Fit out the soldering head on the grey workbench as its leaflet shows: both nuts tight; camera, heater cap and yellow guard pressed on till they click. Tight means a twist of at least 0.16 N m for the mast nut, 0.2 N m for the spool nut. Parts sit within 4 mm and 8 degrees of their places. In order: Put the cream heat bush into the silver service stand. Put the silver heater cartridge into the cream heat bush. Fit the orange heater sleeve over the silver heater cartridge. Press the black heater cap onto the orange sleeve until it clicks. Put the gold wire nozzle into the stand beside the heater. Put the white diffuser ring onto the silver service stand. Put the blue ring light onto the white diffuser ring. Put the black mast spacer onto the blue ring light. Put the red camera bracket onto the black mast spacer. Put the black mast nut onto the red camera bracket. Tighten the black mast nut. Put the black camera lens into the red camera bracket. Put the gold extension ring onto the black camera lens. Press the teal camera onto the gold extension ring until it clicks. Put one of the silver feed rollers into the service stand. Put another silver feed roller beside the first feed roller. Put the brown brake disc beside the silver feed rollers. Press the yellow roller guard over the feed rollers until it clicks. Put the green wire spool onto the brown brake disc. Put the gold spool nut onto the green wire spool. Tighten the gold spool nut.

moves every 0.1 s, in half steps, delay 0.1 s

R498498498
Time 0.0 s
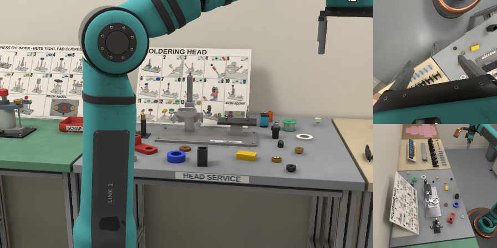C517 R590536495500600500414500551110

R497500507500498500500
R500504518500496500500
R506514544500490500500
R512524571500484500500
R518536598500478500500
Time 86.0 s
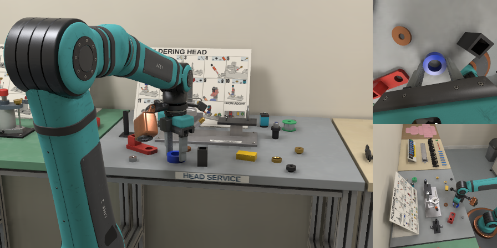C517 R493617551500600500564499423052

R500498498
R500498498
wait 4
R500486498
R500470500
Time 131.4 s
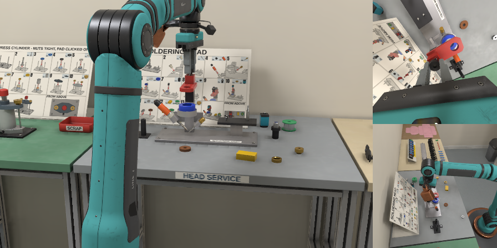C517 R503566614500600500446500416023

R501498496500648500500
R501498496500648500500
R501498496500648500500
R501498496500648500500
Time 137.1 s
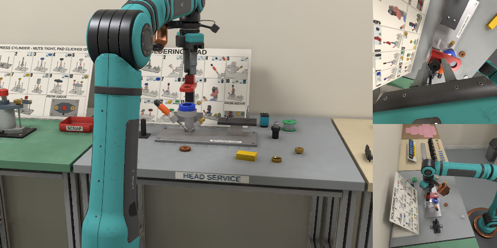C517 R503567614500600500558500418033

hold
R500498498500494500467
hold
R499496496500500500500
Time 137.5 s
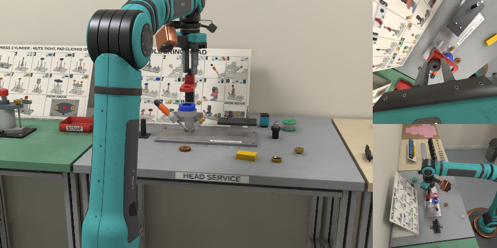C517 R504567614500600500567500425023

hold
R501496496500508500500
R501496496500546500500
R501496496500592500500
R501496496500630500500
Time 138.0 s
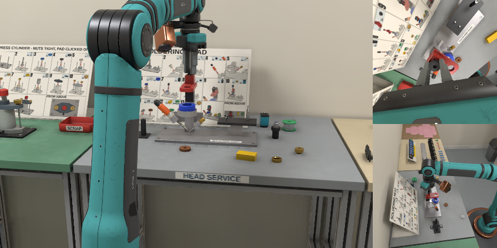C517 R504567614500600500559500419023

R499496496500648500500
R499496496500654500500
R499496496500656500500
R499496496500658500500
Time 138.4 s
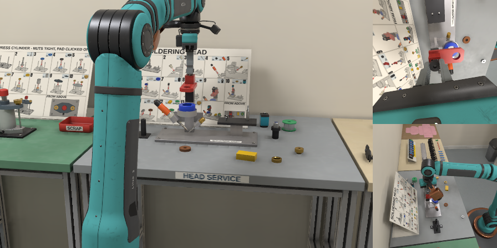C517 R504567614500600500476500403023

R499498496500658500500
R499498496500658500500
R499498496500658500500
R501498496500658500500
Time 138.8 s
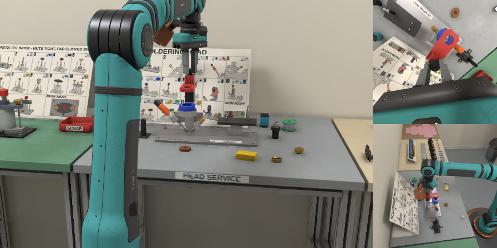C517 R503567614500600499412500453023

R501498496500658500500
R502498498500656500500
R500498498500656500500
R500498498500656500500
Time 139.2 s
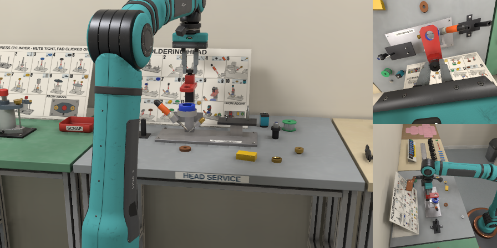C517 R503567614499600500406499534023

R500498498500656500500
R500498498500656498500
R502498498500656498500
R502498498500656498500
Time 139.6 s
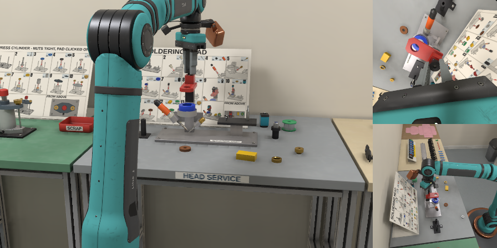C517 R503567614499600500462500593023

R501498496500656500500
R501498496500656500500
R501498496500656500500
R501498496500656500500
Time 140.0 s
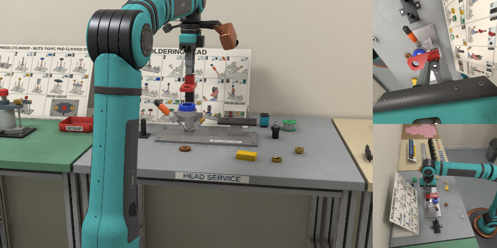C517 R503567614500600501534499594023

R501498496500656500500
R501498496498656500500
R501498496498648500500
R501498496498610500500
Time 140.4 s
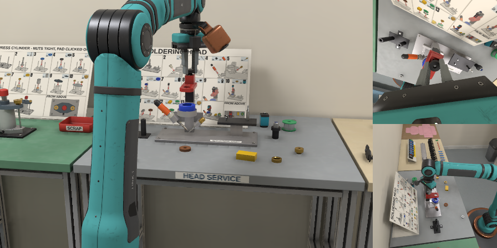C517 R503567614500600501592499538023

hold
R501498496500526500500
hold
hold
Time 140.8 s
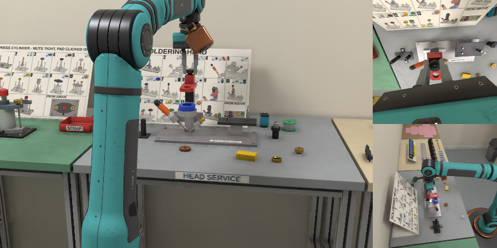C517 R503567614500600501600500501023

hold
R501498496500500500510
hold
hold
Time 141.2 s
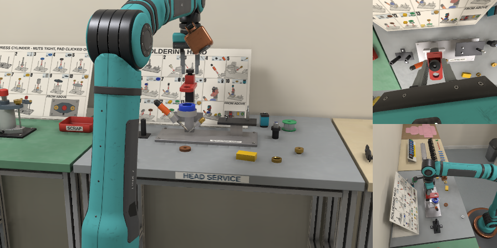C517 R504567614500600501600500500033

R500496498
R500496498500492500500
R500496498500454500500
R500498498500408500500
R500498498500370500500
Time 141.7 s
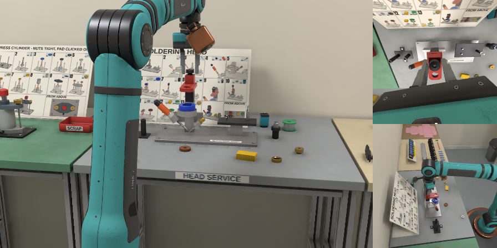C517 R504567614500600500598500518033

R500498498500352500500
R500498498500346500500
R500498498500344500500
R500498498500344500500
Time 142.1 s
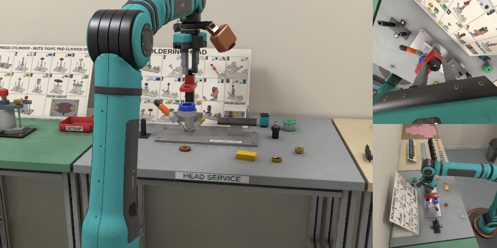C517 R503567614500600500564500577033

R499496496502344500500
R501496496502344500500
R501496496502344500500
R502498498502344500500
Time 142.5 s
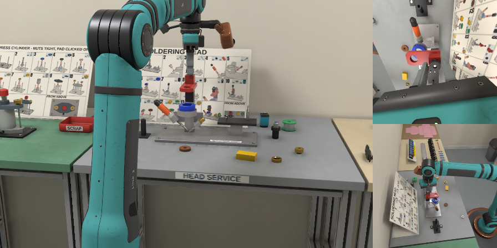C517 R503567614500600500475500597033

R500498498500344500500
R500498498500344500500
R500498498500344500500
R502498498500344502500
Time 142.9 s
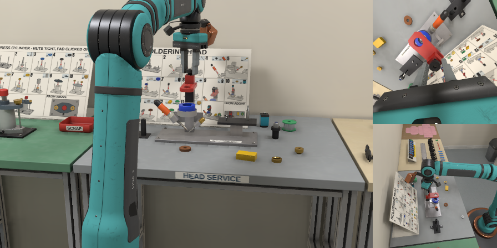C517 R503567614500600499412500547033

R501498496500344502500
R501498496500344502500
R499496496500344502500
R500496498500344500500
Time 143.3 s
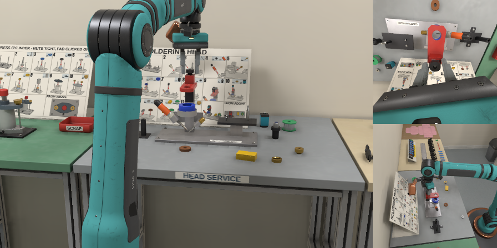C517 R504567614500600499403500475033

R500496498500344500500
R502498498500344500500
R502498498500344500500
R502498498500344500500
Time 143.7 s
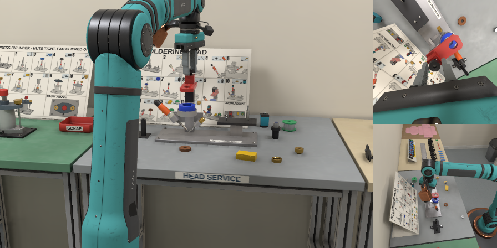C517 R504567614501600500463500407033

R500498498498344500500
R500498498498344500500
R500498498498352500500
R500498498500390500500
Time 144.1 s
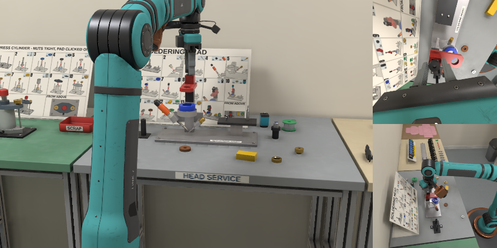C517 R503567614500600500544500410033

R502496498500436500500
hold
R500496498500494500467
R500498498
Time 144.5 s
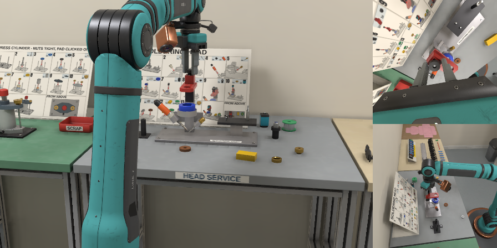C517 R504567614500600500567500426033

hold
hold
R501498496500508500500
R501498496500546500500
R501498496500592500500
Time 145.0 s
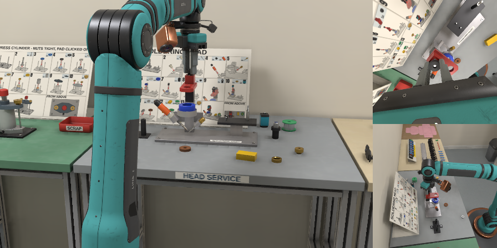C517 R504567614500600500566500425023

R499498496500630500500
R499498496500648500500
R499498496500654500500
R499498496500656500500
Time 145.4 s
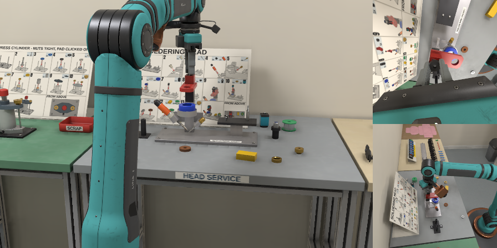C517 R504567614500600500517500402023

R499498496500658500500
R499498496500658500500
R499498496500658500500
R499498496500658500500
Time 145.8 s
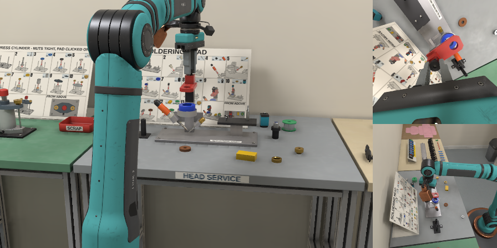C517 R504567614500600499431499428023

R499498496502658500500
R500498498502658500500
R500498498502656500500
R500498498500656500500
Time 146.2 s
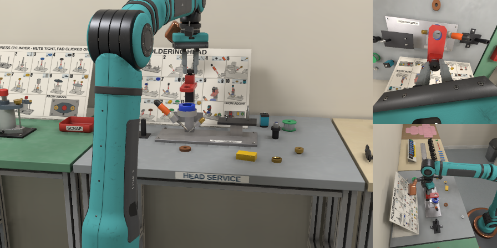C517 R503567614500600500400499493023

R502498498500656500500
R502498498500656500500
R502498498500656500500
R502498498500656500500
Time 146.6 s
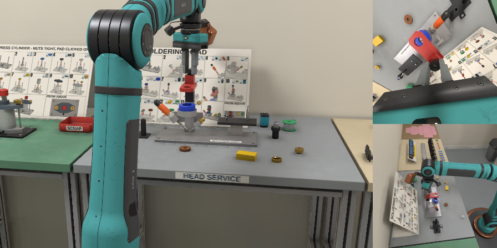C517 R503567614499600500435499576023

R502498498500656498500
R502498498500656498500
R501498496500656498500
R501498496500656500500
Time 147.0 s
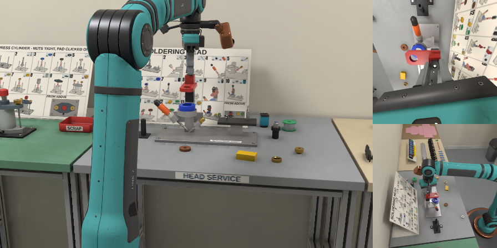C517 R503567614500600501513500599023

R501498496500656500500
R501498496500656500500
R501498496500656500500
R501498496498648500500
